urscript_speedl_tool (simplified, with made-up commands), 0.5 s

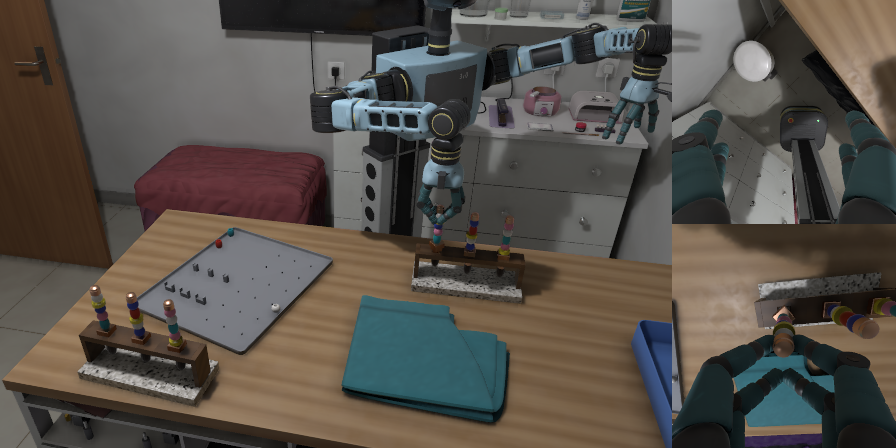R 222 610 1040, 0 100 0, 96 0 -27, 11, tips 18 -13 131, 19 14 130, -19 5 128, -19 -8 128. L 726 517 1293, 0 100 0, -84 0 -55, 112, tips 19 66 131, 19 -66 131, -19 -66 131, -19 66 131. Base. Camera 1657, 0 52 86, 100 0 0

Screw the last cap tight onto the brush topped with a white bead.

right: speedl(in_tool([0.004, 0.019, -0.001, 0.00, 0.01, -0.77]), a=5)
right: rq_move(255)
right: set_thumb([0.000, 0.000, 0.000])
right: set_index([0.000, 0.000, 0.000])
right: set_middle([0.000, 0.000, 0.000])
right: set_ring([0.000, 0.000, 0.000])
left: speedl(in_tool([0.000, 0.000, 0.000, 0.00, 0.00, 0.00]), a=5)
left: rq_move(0)
left: set_thumb([0.000, 0.000, 0.000])
left: set_index([0.000, 0.000, 0.000])
left: set_middle([0.000, 0.000, 0.000])
left: set_ring([0.000, 0.000, 0.000])
set_base([0.000, 0.000, 0.000])
